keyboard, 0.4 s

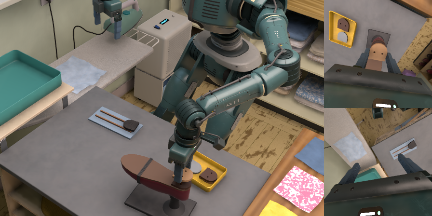R -139 850 1444, 0 100 0, 65 0 -76, 110. L 119 952 872, 1 100 0, -47 0 -88, 47. Camera 1132, 4 64 77, 100 -6 0

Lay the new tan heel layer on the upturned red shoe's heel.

L> f9 x12
